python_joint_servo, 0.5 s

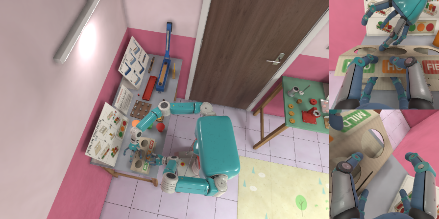R joints 82 27 -63 60 98 -56 53, 622 8 79, 20 61 -77, 97 -22 7, 112, tips 0 -62 123, 62 0 123, 0 63 123, -63 0 123. L joints 113 23 -123 120 -164 80 97, 500 32 67, 90 -22 -37, 9 -75 65, 35, tips 0 24 123, 25 0 124, 0 -24 123, -24 0 123. Torso joints 349. Base. Camera 398 407 1625, -2 -46 -89, -100 3 1
right.servo_j([1.424, 0.474, -1.101, 1.051, 1.704, -0.986, 0.924])
right.gripper.move(0.112)
right.move_thumb(0.000, -0.062, 0.123)
right.move_index(0.062, 0.000, 0.123)
right.move_middle(0.000, 0.063, 0.123)
right.move_ring(-0.063, 0.000, 0.123)
left.servo_j([1.965, 0.400, -2.147, 2.096, -2.861, 1.402, 1.687])
left.gripper.move(0.035)
left.move_thumb(0.000, 0.024, 0.123)
left.move_index(0.025, 0.000, 0.124)
left.move_middle(0.000, -0.024, 0.123)
left.move_ring(-0.024, 0.000, 0.123)
torso.move(0.349)
base.move(0.000, 0.000, 0.000)

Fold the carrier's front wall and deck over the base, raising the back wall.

right.servo_j([1.420, 0.474, -1.109, 1.058, 1.691, -0.976, 0.927])
right.gripper.move(0.113)
right.move_thumb(0.000, -0.063, 0.123)
right.move_index(0.063, 0.000, 0.123)
right.move_ring(-0.062, 0.000, 0.123)
left.servo_j([2.001, 0.436, -2.111, 2.188, -2.791, 1.406, 1.669])
left.gripper.move(0.034)
left.move_index(0.026, 0.000, 0.123)
left.move_middle(0.000, -0.022, 0.123)
left.move_ring(-0.023, 0.000, 0.122)
